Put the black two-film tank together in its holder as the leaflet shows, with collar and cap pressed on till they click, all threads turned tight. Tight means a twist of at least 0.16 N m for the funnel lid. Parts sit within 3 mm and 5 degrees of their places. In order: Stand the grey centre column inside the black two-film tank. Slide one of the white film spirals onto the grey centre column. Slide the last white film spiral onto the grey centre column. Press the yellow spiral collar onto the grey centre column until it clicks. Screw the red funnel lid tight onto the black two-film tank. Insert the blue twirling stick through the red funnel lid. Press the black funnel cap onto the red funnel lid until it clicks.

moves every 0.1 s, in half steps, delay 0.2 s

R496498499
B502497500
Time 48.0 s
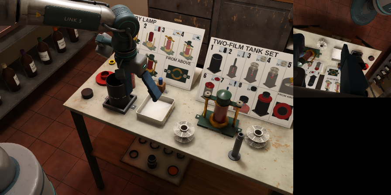C544 R484657418501600500413501548090e400564383

B507490500
R501498498 B514480500
B521470500
B528461500
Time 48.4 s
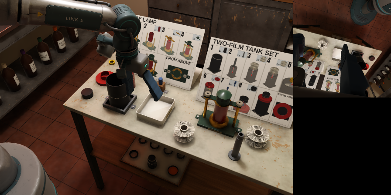C544 R487656418501600500413501549090e402564384

B533454500
B536449500
B538446499
B539445499
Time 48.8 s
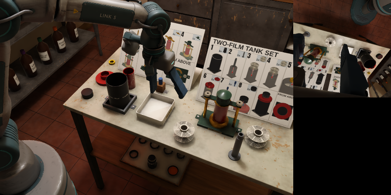C544 R511657421501600500413501548090e428565387

B539446500
B537449500
B533454500
B528460500
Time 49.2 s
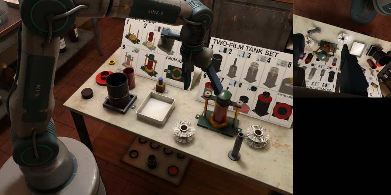C544 R539657424500600500413500549090e455564390

B522469500
B515479500
B507490500
hold
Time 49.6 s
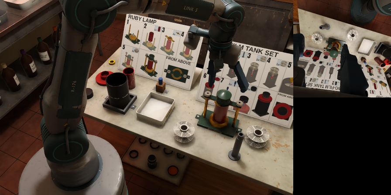C544 R555657426500600500413500549090e468564391

hold
hold
hold
R507512493500500500460
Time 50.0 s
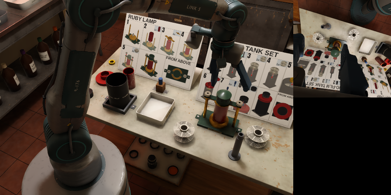C544 R555656426501600500413501549090e471564392

R514526483500500500460
R529546474500500500460
R539560469500500500460
R546572464500498500481
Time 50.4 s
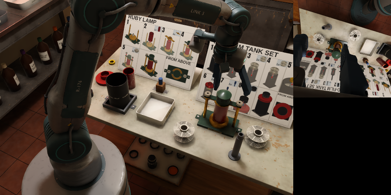C544 R560662423500600500413500549061e476566392

R548576460
R547578458
R545578461
R539576466
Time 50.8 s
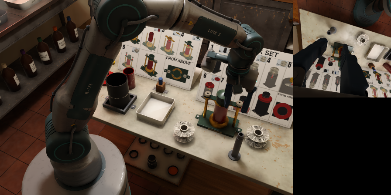C544 R570678415499600500412499548042e488572392

R531572473
R519556484
R507538490
R500516497
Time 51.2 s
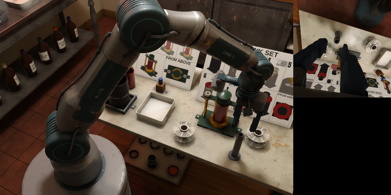C544 R577693410499600500412499548042e497578392

hold
R497498500500500500500
hold
hold
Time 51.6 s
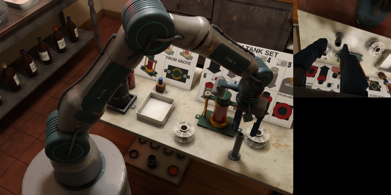C544 R578696409500600500412500548042e500580392

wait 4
R496494499
hold
hold
R497496498
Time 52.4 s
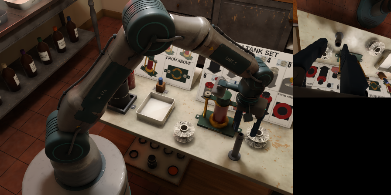C544 R577696409500600500412500548042e500580392

hold
R497498498
R497512500
R499526502
R498536499
R498540499
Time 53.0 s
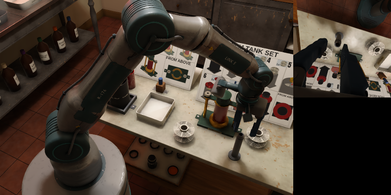C544 R577697409500600500412500548042e500580392

R497540498
R497536498
R500526497
R501518498
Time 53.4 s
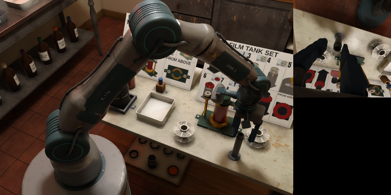C544 R578706409499600500412500548042e504583393

hold
R498500499
hold
R497496498501500498460
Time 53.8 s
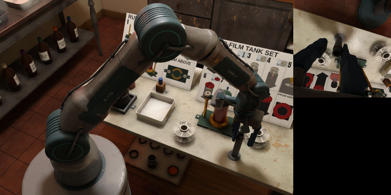C544 R578710409499600500412500548042e507586393

R498496499501500498460
R498496499500500500460
hold
hold
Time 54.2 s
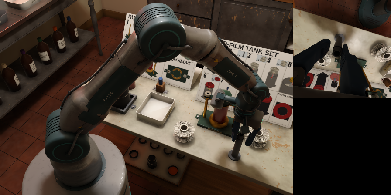C544 R578710409500600500412500548024e507586393

hold
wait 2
R494478501
R489460505
R467444518
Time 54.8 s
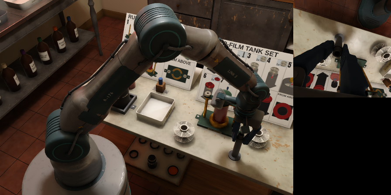C544 R578710409500600500412500548024e506585393

R445442532
R423446546
R413458553500502500500
R409464555
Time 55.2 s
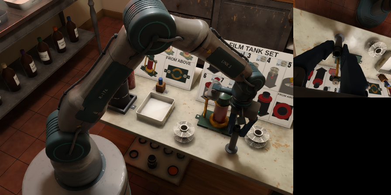C544 R573701413500600500412500548024e499579394

R409466555
R408466557
R408466557500502503500
R408466557
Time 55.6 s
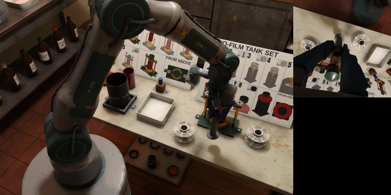C544 R552692426501600500413501549024e481569397

R408466557
R406466556
R406466556502502501500
R408466557
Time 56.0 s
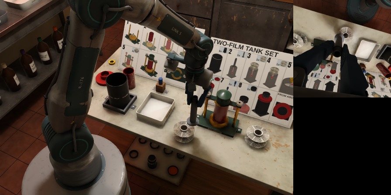C544 R534686438501600500413501549024e467564398

R408466557500502503500
R408466557
R409466558
R408466557502502501500
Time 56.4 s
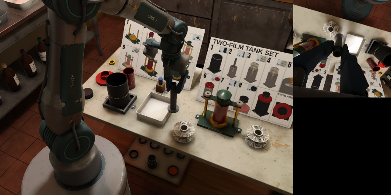C544 R515679450500600499414501551024e457561396

R408466557
R408466557
R409466558500502503500
R409466558
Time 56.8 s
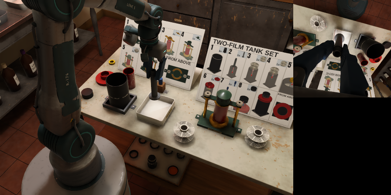C544 R496672463501600500414501551024e449560395

R408468560
R407472559
R408478557
R416492553502502501500
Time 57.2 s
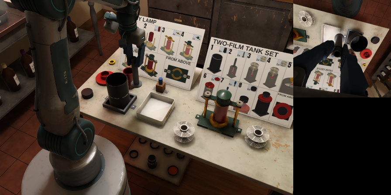C544 R480667474501600500415501552024e446560396

R427510546
R451524531
R475528514
R493518503
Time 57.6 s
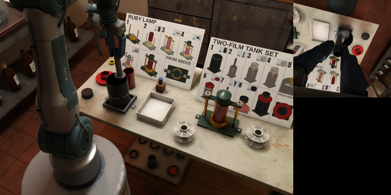C544 R461666486501600500415501553024e443561403

hold
hold
hold
hold
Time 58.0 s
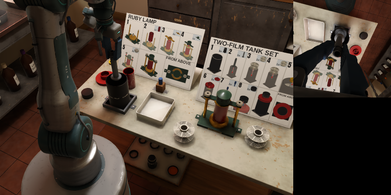C544 R459669487500600500415500553024e443561404

hold
hold
R502500497
hold
R502498497
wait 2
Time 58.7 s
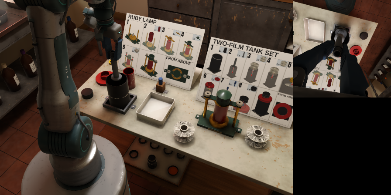C544 R460670487500600500415500553024e443561405

R498514499
R498534503500502503500
R498552503
R499560502
R498576496
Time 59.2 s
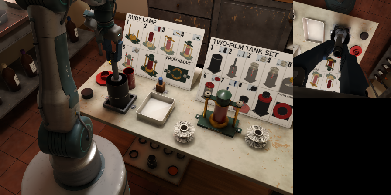C544 R459673487499600500415499553024e444562407

R499588494
R500594497
R500588497
R501568496
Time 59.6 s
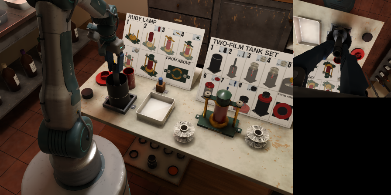C544 R459689488498600500416499554024e446565416

R501544496
R501520496
hold
hold
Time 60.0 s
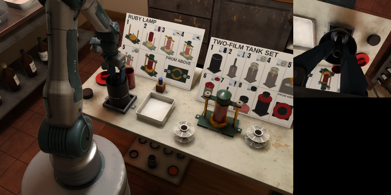C544 R459705488498600500416499554024e448570426

hold
hold
R500504500
R502512501
R503516500
